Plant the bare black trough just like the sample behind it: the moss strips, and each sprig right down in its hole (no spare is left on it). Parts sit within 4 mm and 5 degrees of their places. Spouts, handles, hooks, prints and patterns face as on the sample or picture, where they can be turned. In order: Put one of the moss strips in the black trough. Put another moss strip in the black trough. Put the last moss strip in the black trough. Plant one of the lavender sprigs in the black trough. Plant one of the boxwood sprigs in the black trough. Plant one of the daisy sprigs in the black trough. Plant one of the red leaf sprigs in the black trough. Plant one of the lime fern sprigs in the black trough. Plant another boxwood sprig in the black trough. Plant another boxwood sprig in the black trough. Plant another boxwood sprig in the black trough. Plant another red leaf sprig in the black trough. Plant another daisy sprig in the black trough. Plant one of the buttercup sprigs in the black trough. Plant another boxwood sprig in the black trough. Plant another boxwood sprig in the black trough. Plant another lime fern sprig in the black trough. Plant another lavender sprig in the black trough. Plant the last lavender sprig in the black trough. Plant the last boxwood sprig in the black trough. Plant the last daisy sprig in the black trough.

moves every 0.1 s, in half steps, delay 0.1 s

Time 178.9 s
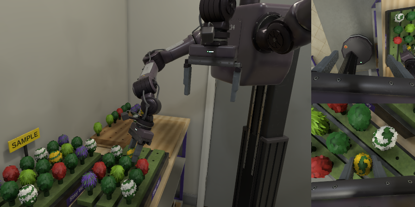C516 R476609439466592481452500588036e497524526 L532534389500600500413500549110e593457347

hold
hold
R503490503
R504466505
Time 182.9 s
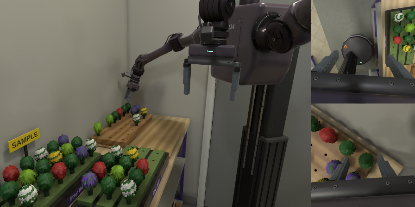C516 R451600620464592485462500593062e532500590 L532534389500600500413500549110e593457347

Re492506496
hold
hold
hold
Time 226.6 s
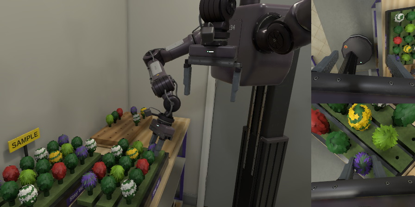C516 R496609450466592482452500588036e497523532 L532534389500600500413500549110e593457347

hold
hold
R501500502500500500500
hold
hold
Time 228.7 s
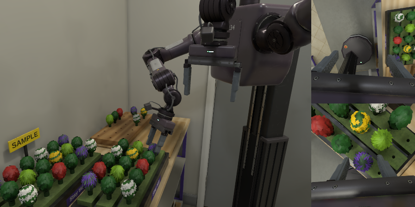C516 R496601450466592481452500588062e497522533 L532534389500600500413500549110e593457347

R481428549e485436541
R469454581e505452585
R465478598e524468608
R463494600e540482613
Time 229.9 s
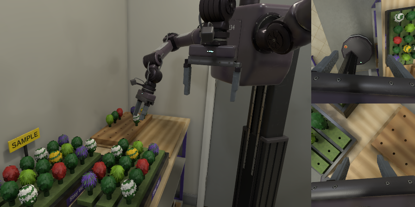C516 R477590507466592482452500588062e524501585 L532534389500600500413500549110e593457347

R481506602
R483506602
R486508603
R486508605
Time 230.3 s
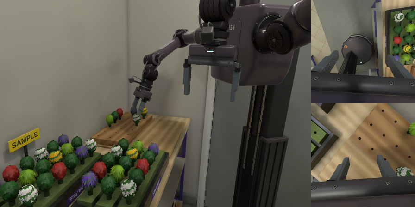C516 R473592530466592481452500588062e539494593 L532534389500600500413500549110e593457347

R488506602
R488506602
R488506602
R488506602e521496505
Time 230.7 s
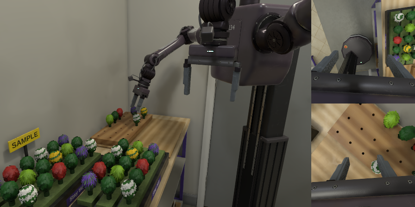C516 R470594553466592481452500588062e549490596 L532534389500600500413500549110e593457347

R488506602e515502505
R488506604
R490506603
R491508601502500499500
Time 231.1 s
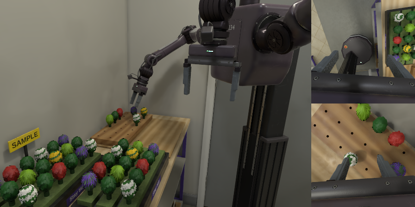C516 R466595576466592481452500588062e552489597 L532534389500600500413500549110e593457347

R489508600
R489512593
R493518570
R496522544
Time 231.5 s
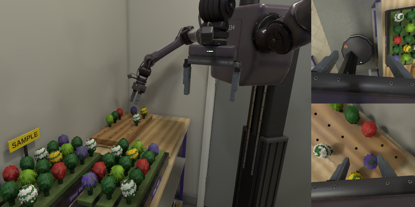C516 R464598597467592482452500588062e549490596 L532534389500600500413500549110e593457347

R500512519
R501502504
hold
hold
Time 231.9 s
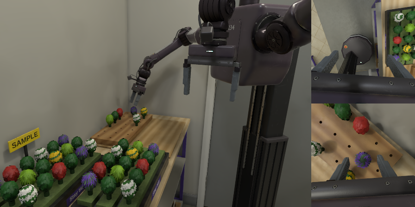C516 R463601601466592482452500588062e546492596 L532534389500600500413500549110e593457347

hold
hold
R503498497
hold
R503496497
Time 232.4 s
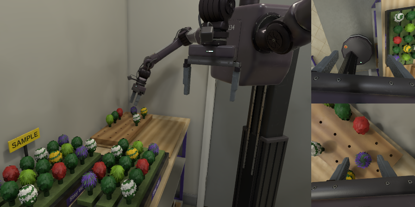C516 R463601601466592482452500588062e546492596 L532534389500600500413500549110e593457347

hold
hold
R502502499
R501518497
R501538497
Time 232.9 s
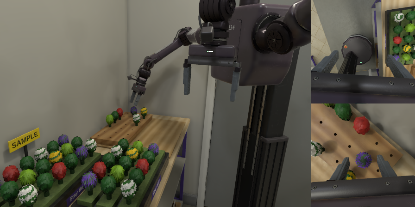C516 R463601601466592482452500588062e546492596 L532534389500600500413500549110e593457347

R501550497
R502552499
R504546499
R504534499
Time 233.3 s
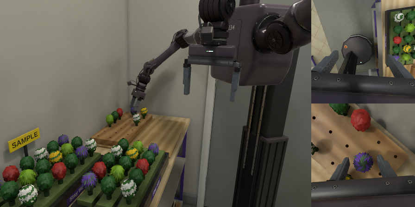C516 R463612601467592482452500588062e541496594 L532534389500600500413500549110e593457347

R504516499
hold
hold
hold
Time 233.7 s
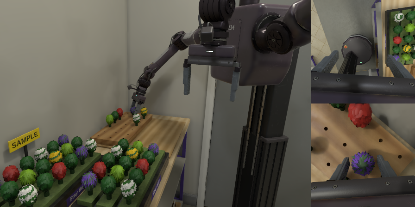C516 R463617601466592482452500588062e538498593 L532534389500600500413500549110e593457347

R501498497
R501498497500498500472
hold
hold
hold
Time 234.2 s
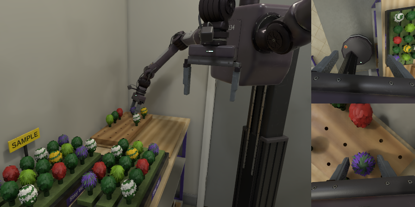C516 R463617601467592482451500587062e538498593 L532534389500600500413500549110e593457347

hold
hold
R502482499
R502452499500502500493
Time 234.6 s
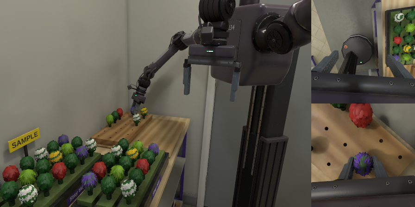C516 R463617601467592482451500587038e538498593 L532534389500600500413500549110e593457347

R502424495
R503406484
R502414457
R498440424
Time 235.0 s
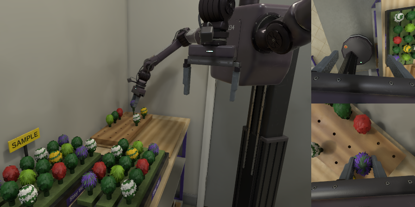C516 R463605600466592482452500588036e546492595 L532534389500600500413500549110e593457347

R496466399500498500507
R495484391
R496494389
R496498389
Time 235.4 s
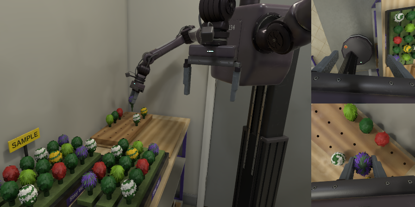C516 R462593580467593482452499588036e550489596 L532534389500600500413500549110e593457347

R499500390
R499500390
R496498389
R497498391
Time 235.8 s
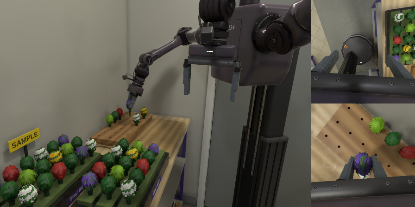C516 R461593558467593482452500588036e544492595 L532534389500600500413500549110e593457347

R499498390
R499498390e437520473
R502500391
R502498391
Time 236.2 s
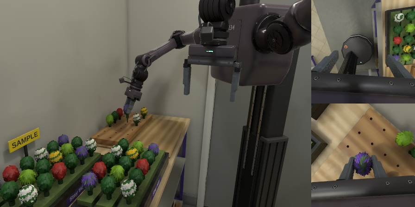C516 R460594531467593482452500588036e533497591 L532534389500600500413500549110e593457347

R510500390
R510498392
R513498393e432520441
R519500391
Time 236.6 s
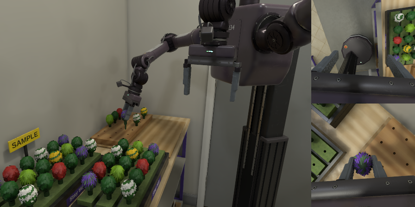C516 R461593507466592482452500588036e519502581 L532534389500600500413500549110e593457347

R526500393
R534504399
R533508414
R527518437
